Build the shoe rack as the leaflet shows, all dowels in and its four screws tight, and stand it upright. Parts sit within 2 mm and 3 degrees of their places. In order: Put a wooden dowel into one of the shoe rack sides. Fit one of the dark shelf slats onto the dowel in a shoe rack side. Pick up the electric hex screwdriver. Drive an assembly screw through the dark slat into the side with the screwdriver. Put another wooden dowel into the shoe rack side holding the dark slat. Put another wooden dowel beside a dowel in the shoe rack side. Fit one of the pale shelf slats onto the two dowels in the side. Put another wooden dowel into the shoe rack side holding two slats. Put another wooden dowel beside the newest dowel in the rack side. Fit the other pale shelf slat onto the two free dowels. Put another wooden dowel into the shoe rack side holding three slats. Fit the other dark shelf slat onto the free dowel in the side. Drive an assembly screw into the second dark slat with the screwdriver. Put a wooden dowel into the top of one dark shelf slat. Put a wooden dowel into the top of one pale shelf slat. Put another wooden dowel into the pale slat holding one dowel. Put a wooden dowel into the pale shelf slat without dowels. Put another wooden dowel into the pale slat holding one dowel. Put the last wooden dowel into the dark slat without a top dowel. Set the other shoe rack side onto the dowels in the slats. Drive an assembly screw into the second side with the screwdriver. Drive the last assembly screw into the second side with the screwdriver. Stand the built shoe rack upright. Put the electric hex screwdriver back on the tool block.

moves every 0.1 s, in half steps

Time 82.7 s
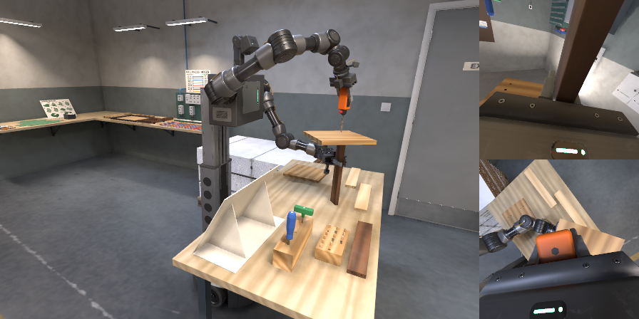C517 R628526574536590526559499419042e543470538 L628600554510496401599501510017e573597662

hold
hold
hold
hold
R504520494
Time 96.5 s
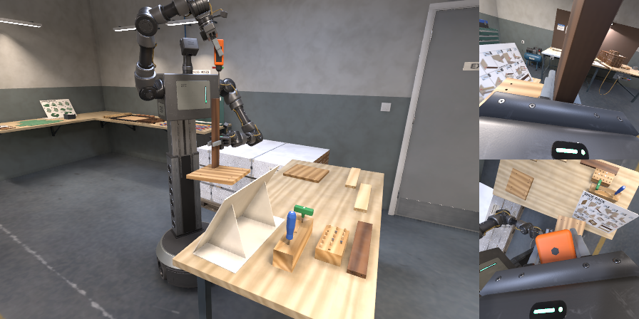C517 R480477568543590504508500400042e390439588 L464581574463496407407502537017e523598688

R492496501 B500500430
L499494503 B500500425
B500500423
B500500421
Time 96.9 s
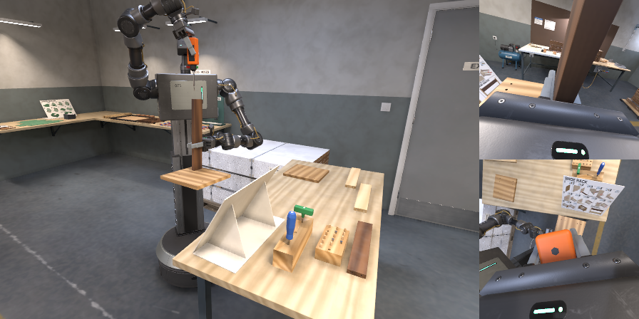C517 R449477555543590493484500401042e369439595 L435581564442496419419502558017e521598663

L497494503 B500500424
B500500429
B500500436
B500500445
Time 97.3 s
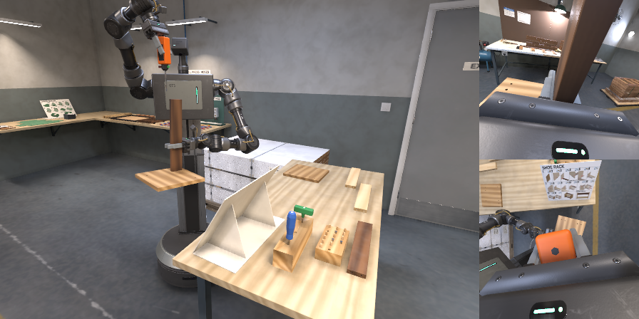C517 R419477550540590485464500407042e350439606 L408581562426496433433502574017e514598641

B500500454
R504498505 L505494502 B500500466
B500500478
R503498503
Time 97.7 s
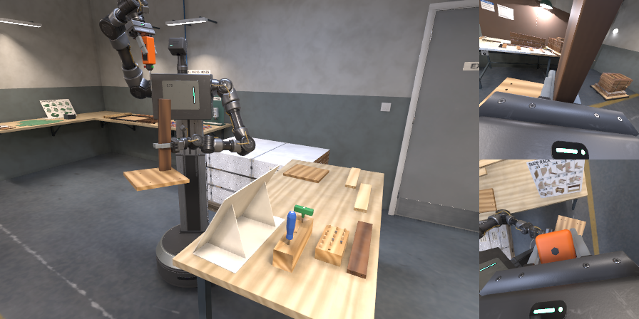C517 R405477550538590480454500411042e342439613 L396581563419496441441502581017e508598630

R506496504 L505494502 B500500498
B500500498
B500500496
B500500494
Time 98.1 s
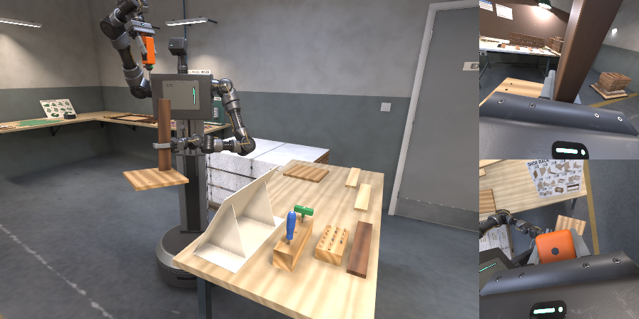C517 R405477550538590480453500412042e342439614 L395581563419496442442502581017e508597629

B500500493
B500500491
B500500489
B500500488
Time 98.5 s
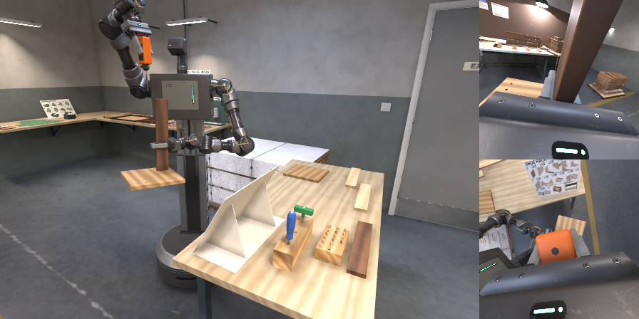C517 R400477550538590479451500413042e340439616 L391581564417496444444502583017e507597627

B500500487
B500500486
B500500485
B500500484
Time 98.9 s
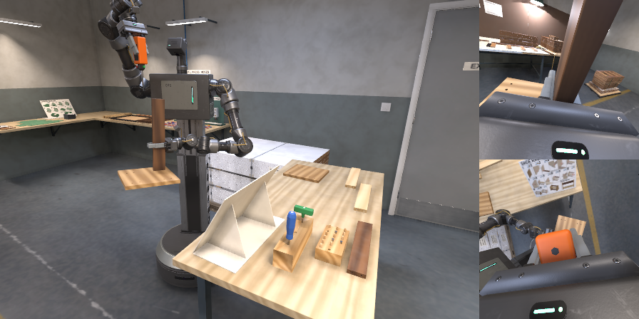C517 R396477551537590478448500415042e337439619 L387581565415496447447502585017e504597623

B500500483
B500500482
B500500482
B500500482
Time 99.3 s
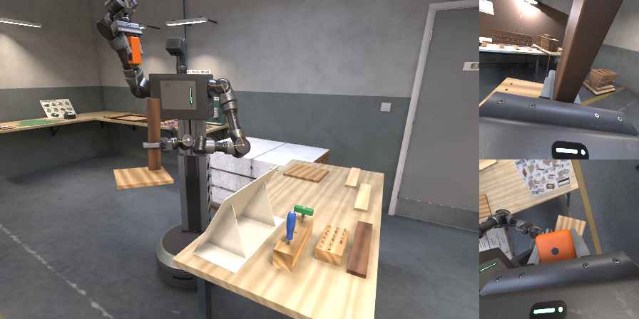C517 R388477552535590475443500418042e334439623 L380581566412496452452502588017e501597618

L499496503 B500500482
B500500482
B500500483
B500500484
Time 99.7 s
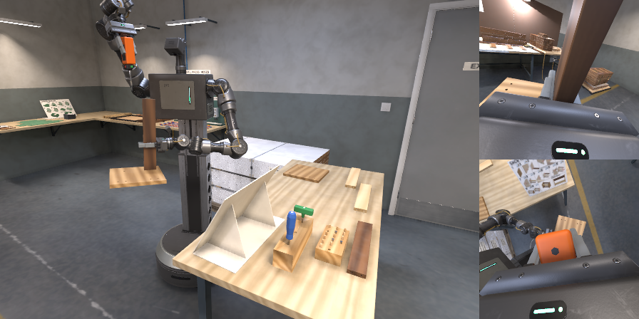C517 R381477553534590474439500421042e330439627 L374581568410496457457502590017e497598614

B500500484
B500500485
B500500486
L501494502 B500500486
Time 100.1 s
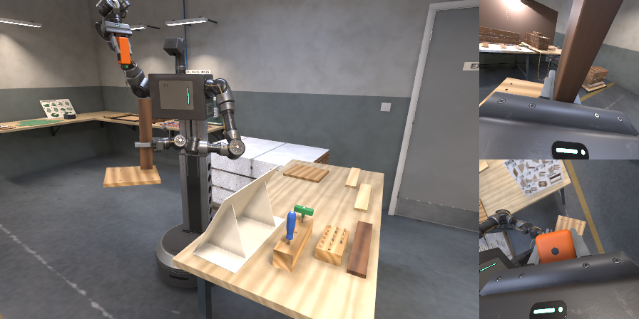C517 R375477555533590472435500424042e328439631 L368581570408496461461502592017e493598610

B500500488
B500500489
B500500491
B500500492
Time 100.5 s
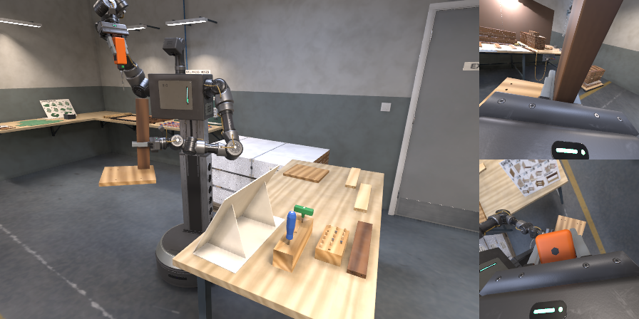C517 R371477556532590471433500426042e326439634 L365581571407496464464502593017e491597607

B500500494
B500500496
B500500498
hold
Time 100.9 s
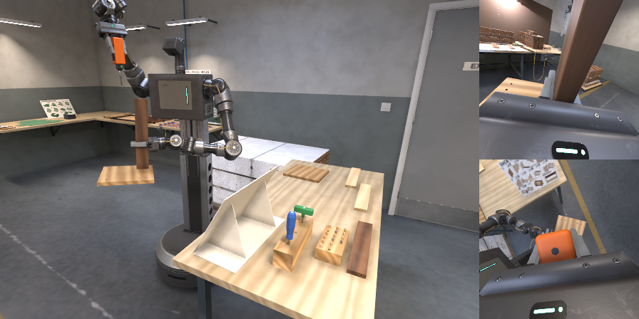C517 R369477557532590471432500427042e325439635 L363581572406496465465502594017e490597606

B500500499
B500500498
B500500497
B500500496
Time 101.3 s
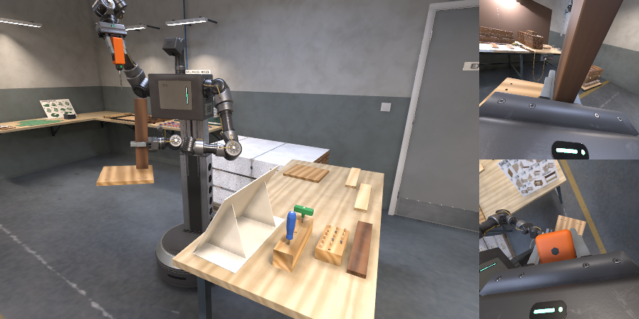C517 R368477557531590470431500427042e325439635 L363581572406496466466502594017e489597606

B500500495
B500500494
B500500493
B500500492
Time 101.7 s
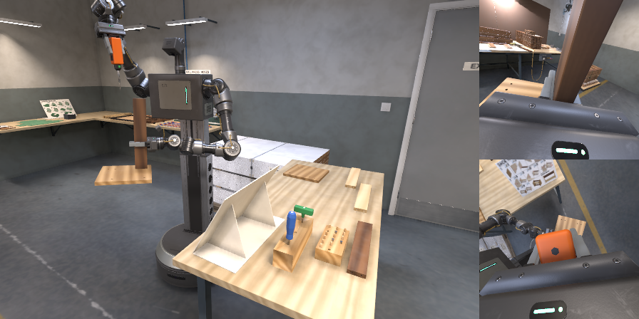C517 R366477558531590470430500429042e324439637 L361581573406496467467502594017e488597604

B500500492
B500500491
B500500491
B500500491
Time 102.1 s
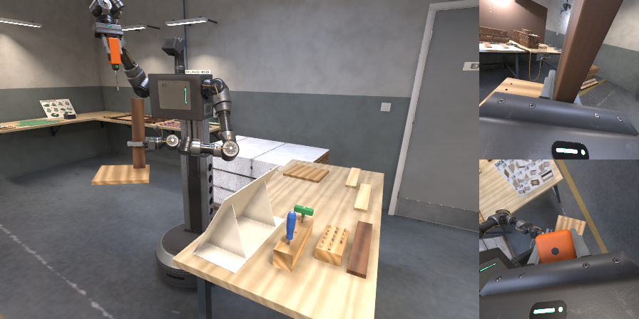C517 R363477559530590469428500430042e323439639 L358581574405496470469502595017e486597602

B500500492
B500500492
B500500492
B500500492
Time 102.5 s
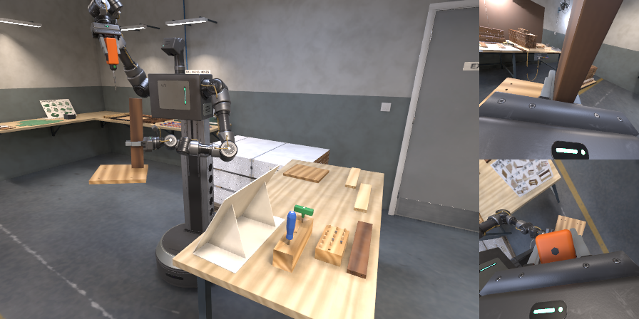C517 R360477560529590468426500432042e322439641 L355581576404496472472502596017e484597601

B500500493
B500500494
B500500495
B500500496
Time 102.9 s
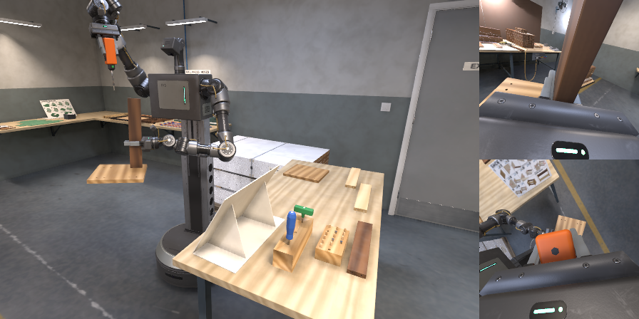C517 R358477561529590468425500433042e321439643 L353581577404496474474502596017e482597599

hold
B500500499
B501500500
B508500506
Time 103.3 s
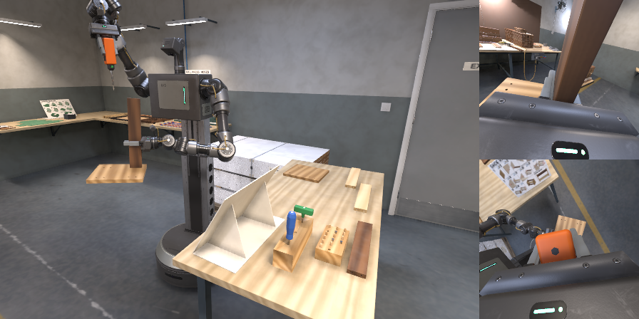C517 R357477562529590468425500434042e321439643 L352581577403496474474502597017e482597599

B519500515
B530501525
R500504485 L502500488 B541501534
B550502541
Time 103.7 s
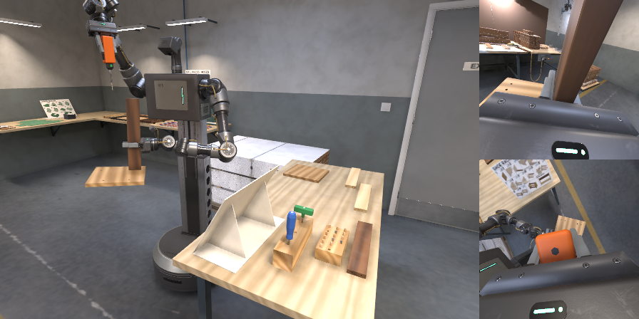C517 R361476548531590469429500429042e320439626 L356581563405496468468502595017e484598593

B557502546
R504498500 B563503551
B567503554
B567503554
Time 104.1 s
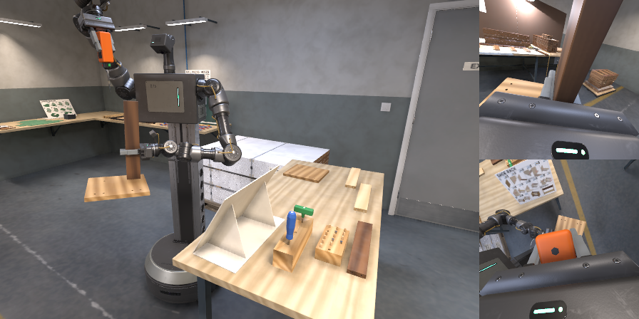C517 R373477520534590474439500421042e323439588 L366581535410496456456502590017e490597579

B564503551
B562503551
B555503544
B548502537
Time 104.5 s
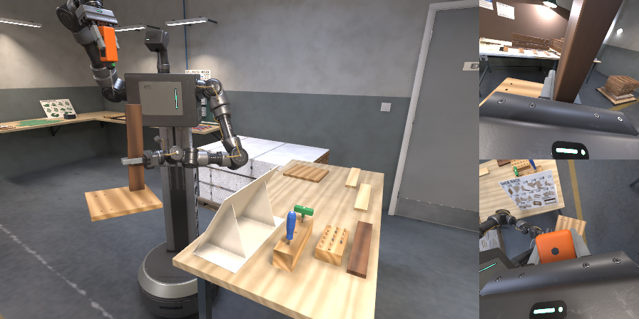C517 R394478486538590480453501412042e331439551 L384582499419496442442502581017e497597567

B539501530
B527501521
B515501513
R495492513 L496492510
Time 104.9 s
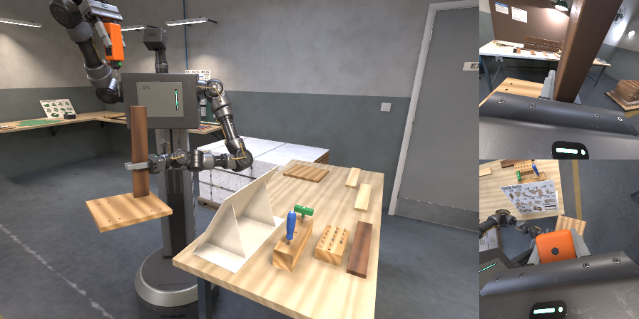C517 R404478473539590483459501409042e337439534 L393582486423496436436502577017e501597561

hold
hold
R499496507
L501496497
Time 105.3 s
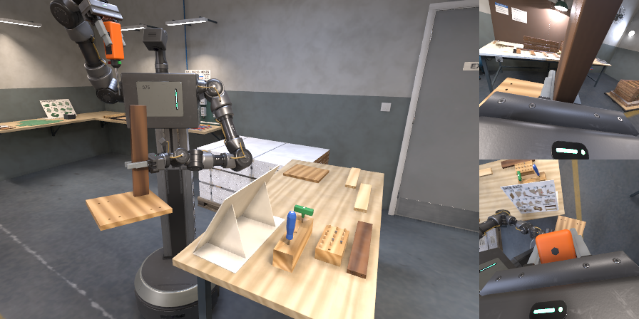C517 R403476475540590482459500409042e337439534 L393581488423496436436502577017e501598561

hold
hold
hold
hold
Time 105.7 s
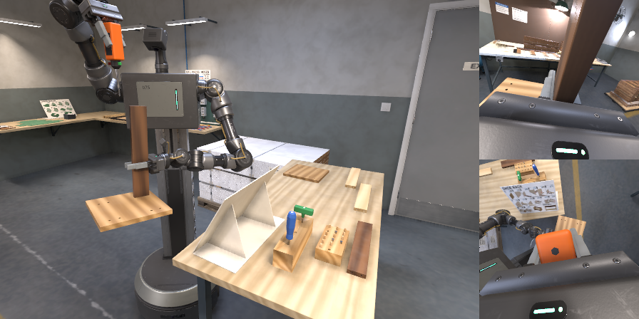C517 R404477474539590483459500409042e337439534 L393581487423496436436502577017e501598561

hold
hold
hold
L502492499
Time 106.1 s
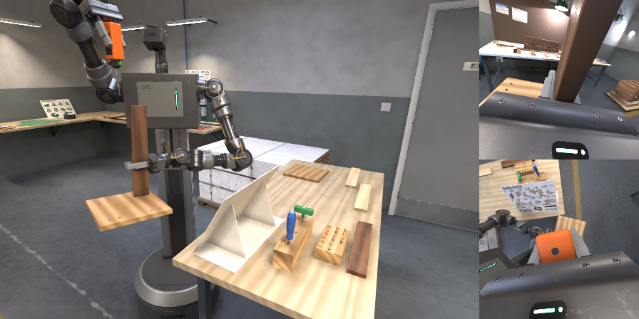C517 R403477475539590483459500409042e337439534 L393581487423496436436502577017e501598561

L506484500496498500500
L511472495496496502500
L518460491496494502500
L527446482497492503500
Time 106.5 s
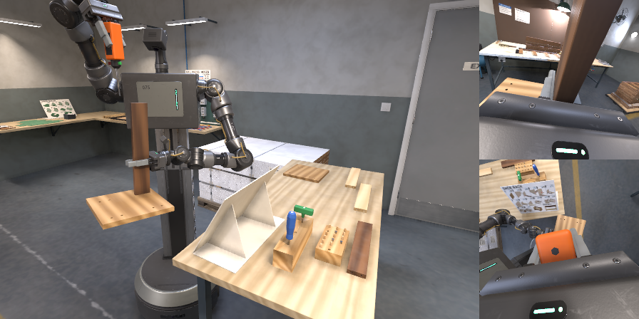C517 R403477475539590483459500409042e337439534 L395578486425496434434501575017e502597560

L537432474495488504500
L546418470495486504500
L554412467495484504500
L565404465495482504500
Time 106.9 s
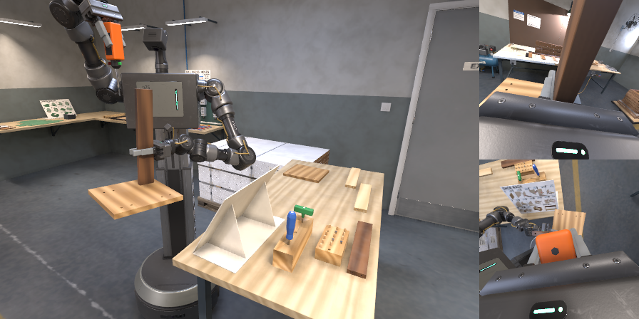C517 R404477474539590483459500409042e337439534 L404564480431496427427499569017e505593555

L573404461496480506500
L580406463496480506500
L586410462495478504500
L594414466493476505500
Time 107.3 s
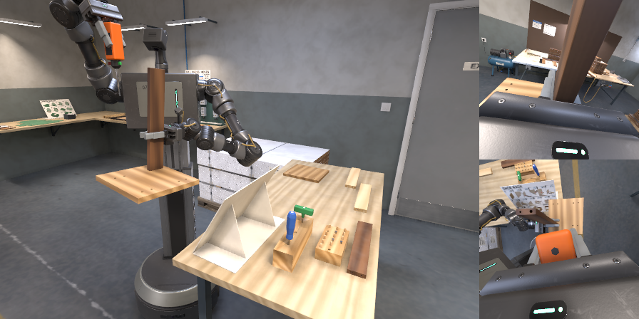C517 R404477475539590483459500409042e337439534 L420546472443495418418495557017e513584549

L599420468493476505500
L603428471495476504500
L610432472497474503500
L616438476494472502500e567432505
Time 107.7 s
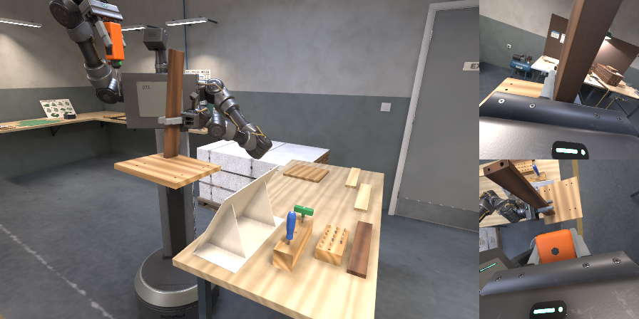C517 R404477475539590483459500409042e337439534 L440533465458494409410492542017e524573547

L619446479494472502500e568436518
L623456484496472502500e564446530
L625464490497472503500e555458540
L628470495496470502500e552466548
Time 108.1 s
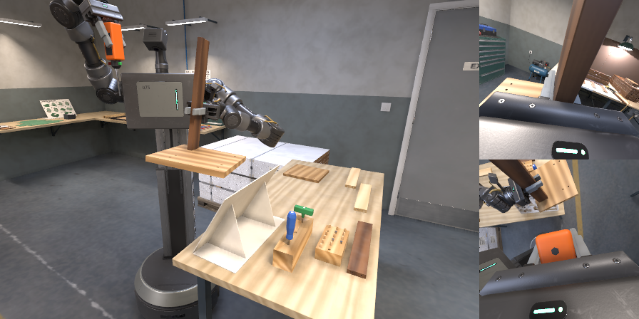C517 R404477474539590483459500409042e337439534 L464525461477493403403490524017e538561552

L629476499496470502500e545472553
L628486506498470501500e543476558
L628492512496470502500e537486565
L627502519498470501500e532492567
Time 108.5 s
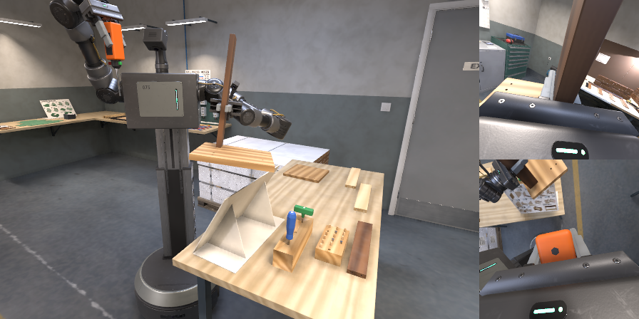C517 R404477475539590483459500409042e337439534 L491523462497492400401487504017e547555564

L626508524497470499500e528494568
L625516531497470499500e524496570
L623522536497470499500e521498572
L619528542500470500500e517496569
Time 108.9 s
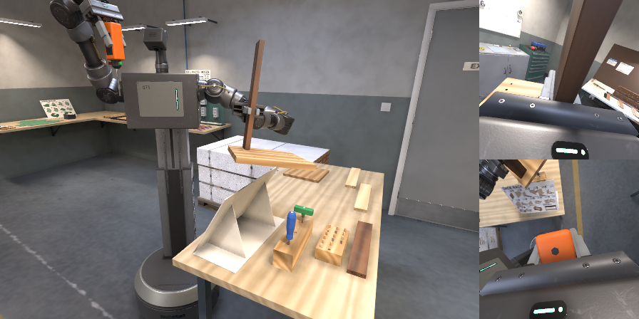C517 R404477475539590483460500409042e337439534 L516527467517492402402487484017e553553578

L617530547500468500500e516492565
L612536551500468500500e511496558
L607540556497470499500e508498555
L601546562499470498500e505500554
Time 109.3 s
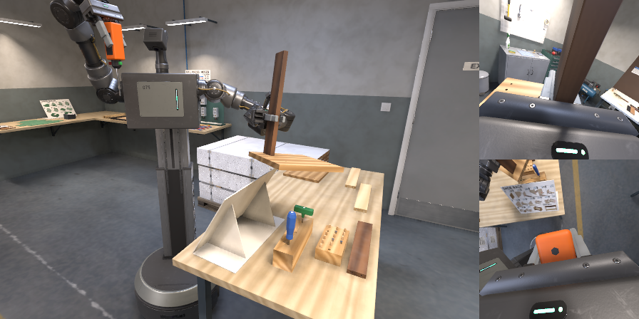C517 R404477475539590483460500409042e337439534 L538534476537492407408486464017e556551590

L599550567499470498500e504500557
L592552572502470499500e502500551
L589554576501470497500e499506550
L583556581501470497500e497508545
